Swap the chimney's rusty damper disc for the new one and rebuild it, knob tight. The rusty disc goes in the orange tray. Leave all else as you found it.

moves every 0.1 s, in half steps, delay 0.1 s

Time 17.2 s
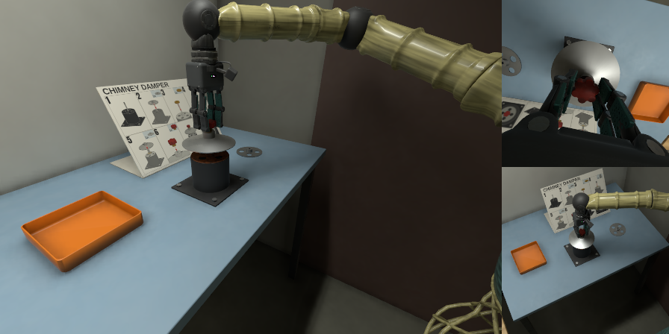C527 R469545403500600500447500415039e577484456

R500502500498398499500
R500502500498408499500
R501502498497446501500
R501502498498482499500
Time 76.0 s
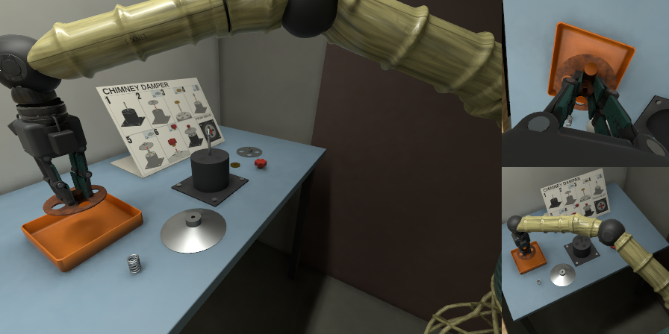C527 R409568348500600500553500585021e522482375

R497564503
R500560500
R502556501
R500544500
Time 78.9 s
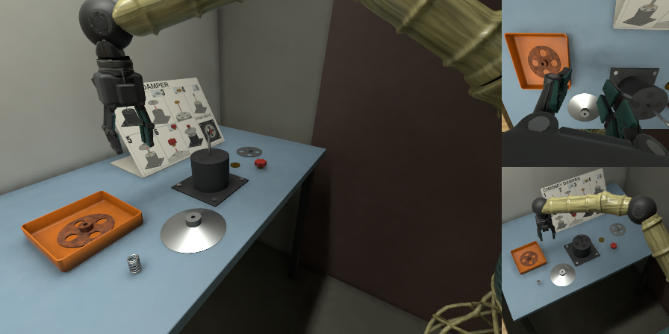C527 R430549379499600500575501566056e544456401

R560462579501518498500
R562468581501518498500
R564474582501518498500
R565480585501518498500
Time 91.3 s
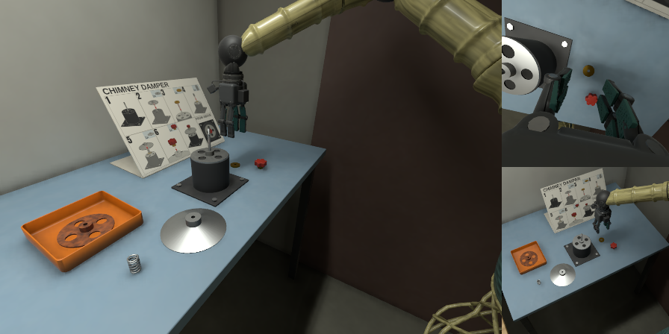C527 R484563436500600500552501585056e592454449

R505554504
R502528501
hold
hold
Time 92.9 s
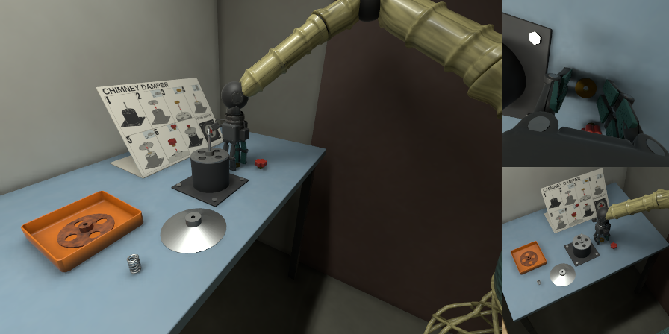C527 R485591437500600500552500585056e583465451

R501500498500500500466
hold
hold
hold
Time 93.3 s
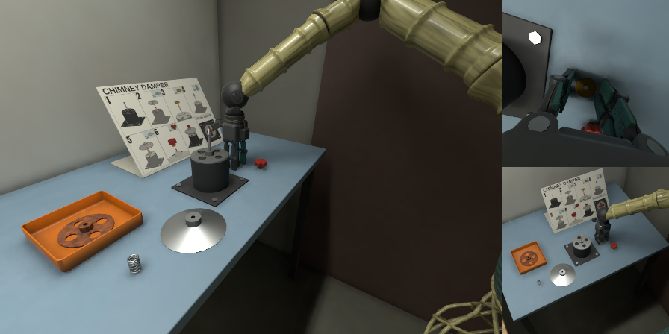C527 R485591437499600500552500585046e583465451

hold
hold
R500504500
hold
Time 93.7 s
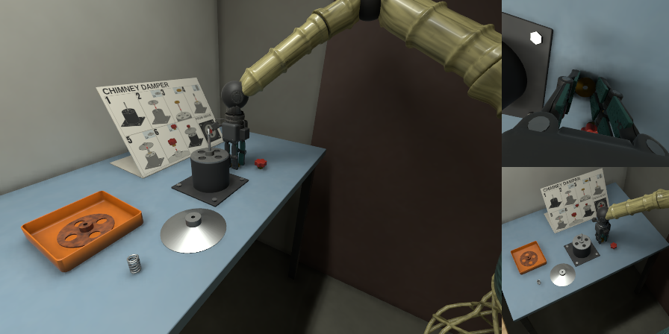C527 R485590437499600500552500585031e583465451

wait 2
R500490500
R500472500
R499436496
R498404493
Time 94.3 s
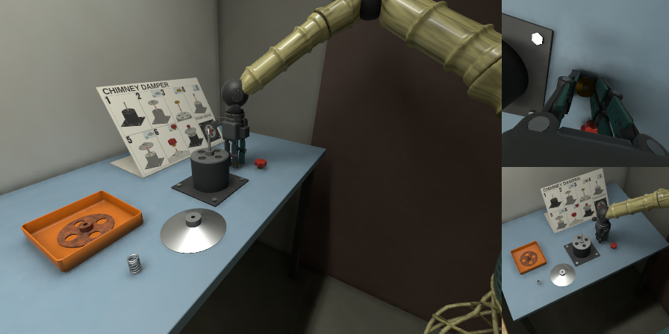C527 R485588437499600500552501585031e584464451

R494390487e527452483
R492390480e521452480
R486394472
R483396467
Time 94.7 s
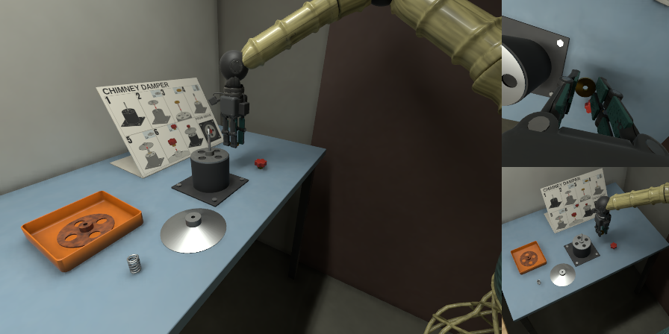C527 R484566435499600500552501585031e591454448

R480400458
R476406446
R469422433
R462440422
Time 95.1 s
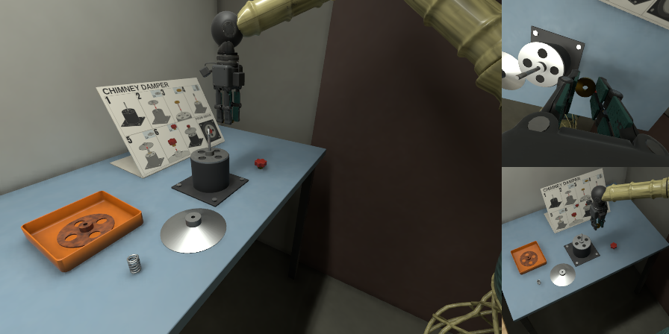C527 R480545426499600500552500585031e592446442

R460472415
R462502416
R471522436
R482532458
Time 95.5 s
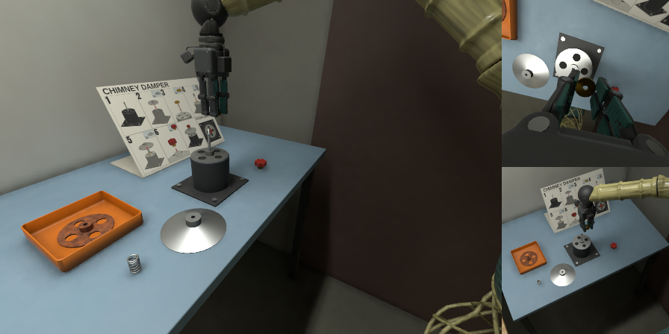C527 R472538408500600500552500585031e583442432

R492530480e481504487
R497524495
R500518500
R500514500
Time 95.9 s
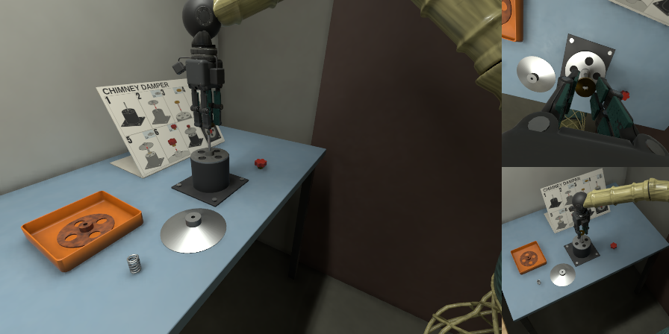C527 R469544403500600500552500585031e578443429

R500508500
hold
hold
hold
R501522498
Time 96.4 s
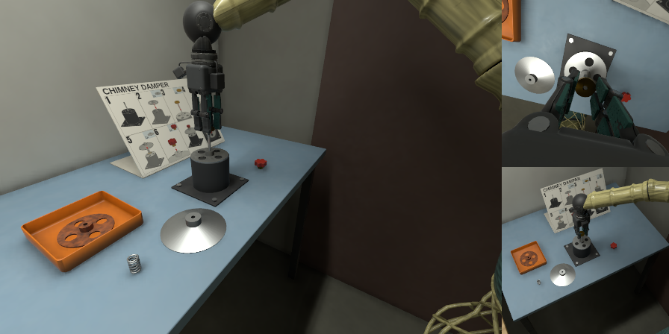C527 R469546403500600500552500585031e577443429

R500544500
R500556500
R500556500
R501546498
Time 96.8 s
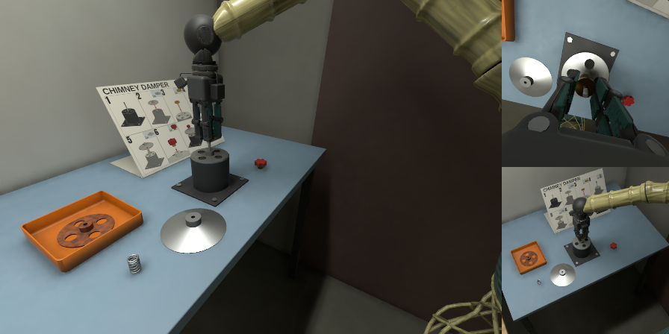C527 R469554403500600500552500585031e575446430

R501534498
R500518500
hold
R502502501
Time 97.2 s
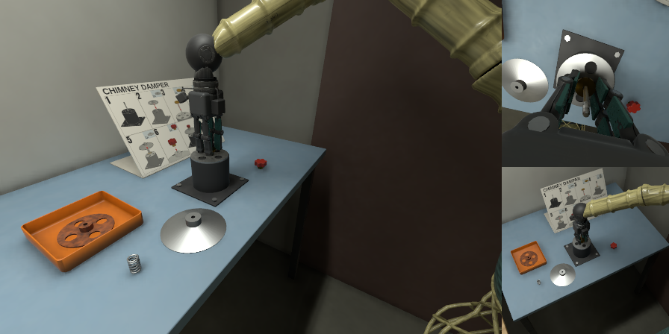C527 R469561403500600500552500585031e572449431

hold
R500502500500500500525
hold
R501500498
hold
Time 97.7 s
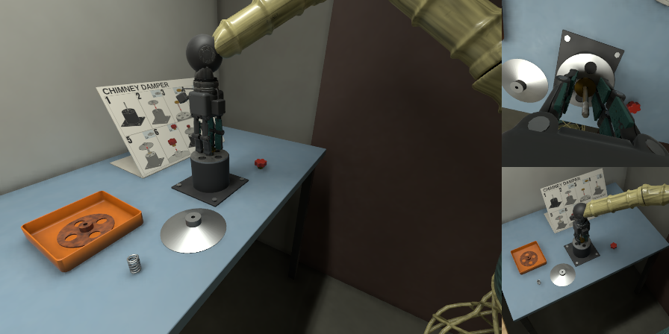C527 R469562403499600500552501585047e572449431

hold
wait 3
R500498500
hold
hold
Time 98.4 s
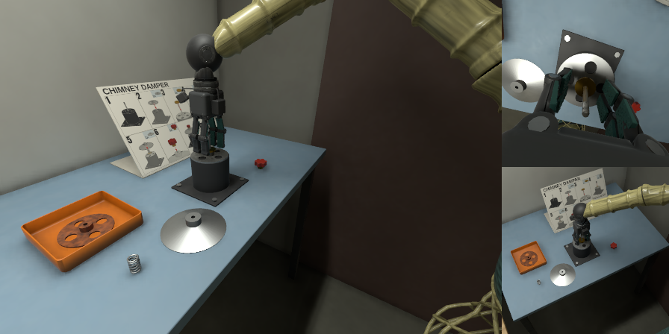C527 R469561403499600500552501585056e572449431

hold
R501464498
R501426498
R501406498
R499412496
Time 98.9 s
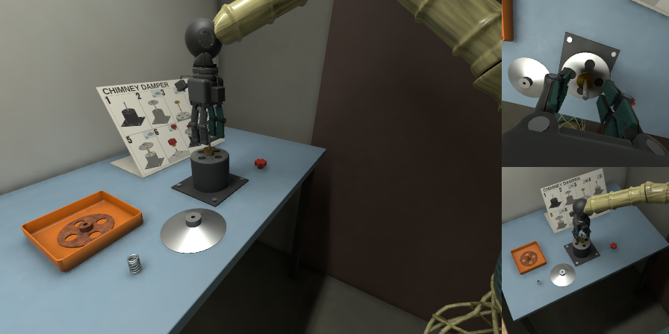C527 R469551403499600500552501585056e575446431

R494430479e509470478
R488450458
R479474430
R471494408
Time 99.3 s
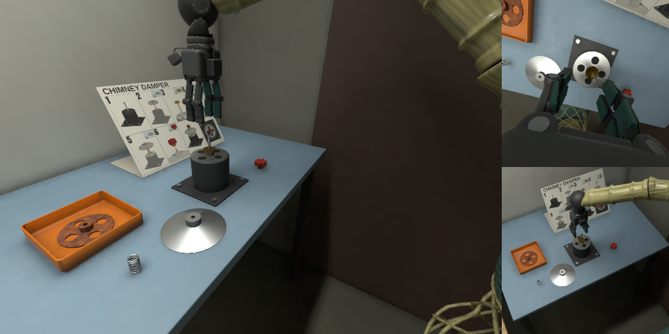C527 R467537397499600500552501585056e578440427

R470516400
R471528402
R472536405500500500500
R474546407
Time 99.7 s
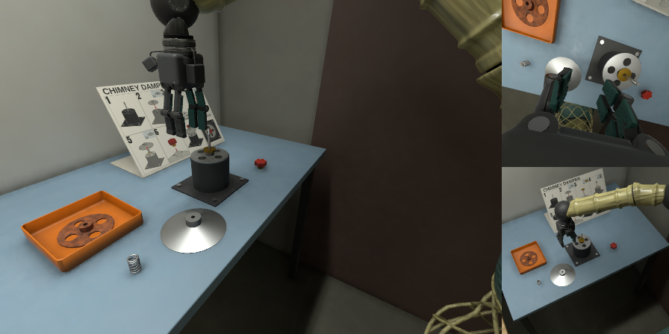C527 R461541376500600500552500585056e567439415

R473552409e446514440
R474556413
R476558414
R477560417
